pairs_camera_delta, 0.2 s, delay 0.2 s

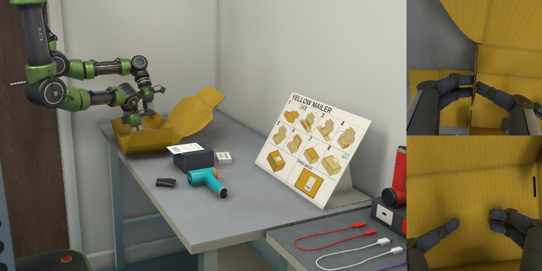R -250 32 1897, 26 90 35, 30 27 -92, 47, tips 0 -32 129, 12 32 131, -12 31 131. L -223 -73 2031, 16 92 36, 32 30 -90, 0, tips 0 7 129, 12 -8 130, -12 -8 131. Base. Camera 1429, 0 -95 -31

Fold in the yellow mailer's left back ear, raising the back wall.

R: position x=+0 y=+11 z=+2 rotation rx=-1.8 ry=+0.3 rz=-0.3 grip=+13 thumb thumb_x=+0 thumb_y=-14 thumb_z=+5 index index_x=+0 index_y=+0 index_z=+0 middle middle_x=+0 middle_y=+0 middle_z=+0 | L: position x=-31 y=+18 z=-4 rotation rx=+5.1 ry=+5.0 rz=-15.2 grip=+1 thumb thumb_x=+0 thumb_y=-7 thumb_z=-5 index index_x=+0 index_y=+6 index_z=-2 middle middle_x=+0 middle_y=+6 middle_z=-4 | base forward=+0 left=+0 turn_left=+0.0
